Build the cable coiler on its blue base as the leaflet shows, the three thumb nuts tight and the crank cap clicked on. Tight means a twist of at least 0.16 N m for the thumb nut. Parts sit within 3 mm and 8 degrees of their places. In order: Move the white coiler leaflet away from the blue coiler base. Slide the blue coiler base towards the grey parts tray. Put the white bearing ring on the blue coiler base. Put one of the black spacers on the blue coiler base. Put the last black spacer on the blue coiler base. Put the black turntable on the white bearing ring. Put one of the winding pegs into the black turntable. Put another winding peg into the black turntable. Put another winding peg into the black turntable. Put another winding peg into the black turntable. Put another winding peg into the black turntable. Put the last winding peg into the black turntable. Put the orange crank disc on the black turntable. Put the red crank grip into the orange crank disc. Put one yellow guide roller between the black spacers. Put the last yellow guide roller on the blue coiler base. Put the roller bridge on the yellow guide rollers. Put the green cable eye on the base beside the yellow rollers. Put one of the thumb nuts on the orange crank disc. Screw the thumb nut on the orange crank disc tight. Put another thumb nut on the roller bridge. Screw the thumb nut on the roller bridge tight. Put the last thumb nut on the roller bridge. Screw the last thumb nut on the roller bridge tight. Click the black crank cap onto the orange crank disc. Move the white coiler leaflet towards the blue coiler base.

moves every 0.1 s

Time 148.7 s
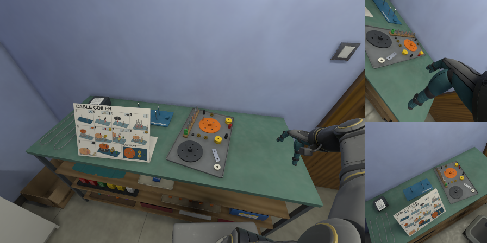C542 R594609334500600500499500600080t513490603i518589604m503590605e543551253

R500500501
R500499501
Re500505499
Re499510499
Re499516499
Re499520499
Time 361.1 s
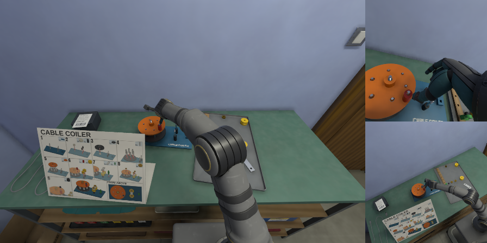C542 R479624396468593519545497589038t513505604i513574605m505537562e521560296

R566495531501516504500e519502510
R570500529502514504500e521502510
R572503526502513503500e522502510
R572505523502512503500
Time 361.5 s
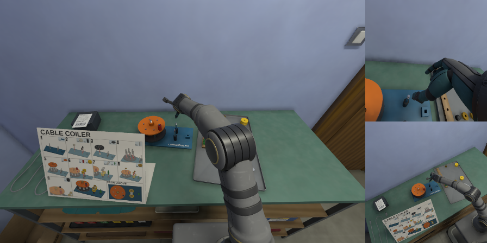C542 R500624405468591525558498581038t513505604i513574605m505537562e526561299

R573507521502512502500
R573508519502511502500
R574510516501511502500
R574510514502511502500
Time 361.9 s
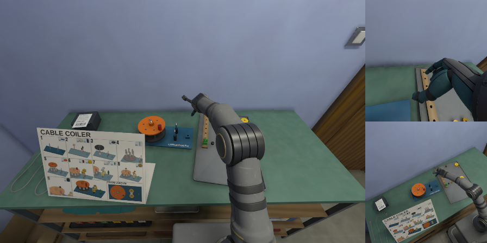C542 R522627411469590531567498574038t513505604i513574605m505537562e533562302

R575512512502511502500
R574512511502511502500
R575513510502511502500
R575514509502511502500
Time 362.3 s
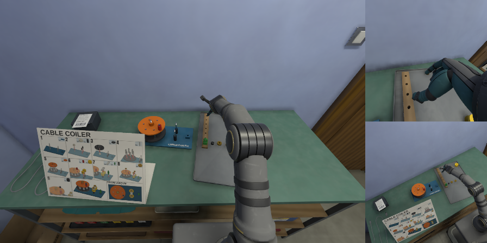C542 R543634425470589535574499567038t513505604i513574605m505537562e542568315

R574515508502511502500
R574515507502511502500
R574516506502512502500
R574517506503512502500
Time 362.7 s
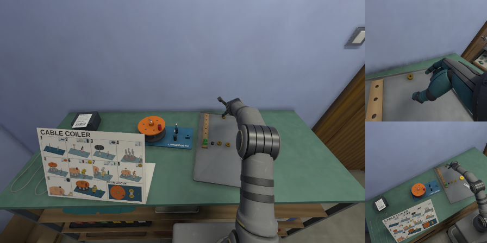C542 R569640428473587540582499557038t513505604i513574605m505537562e550573319

R573518506503514502500
R572520506504515502500
R566521506504516502500
R556522506504517502500
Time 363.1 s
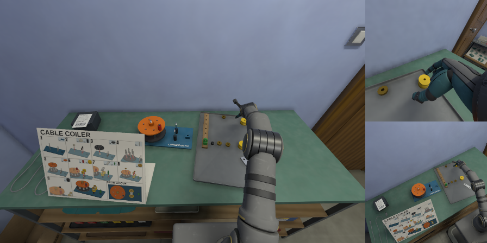C542 R591646431477585547590500543038t513505604i513574605m505537562e557582323

R541519504504516502500
R524514503503513501500
R512509502
R504505501501504500500
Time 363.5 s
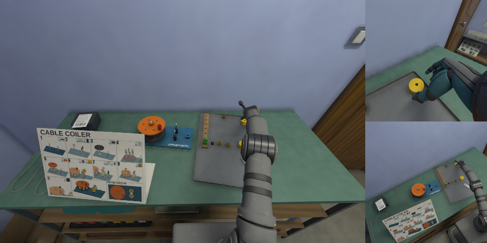C542 R599650432482583552595500531038t513505604i513574605m505537562e558589326

R502502500501502500500
hold
hold
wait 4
R499500499
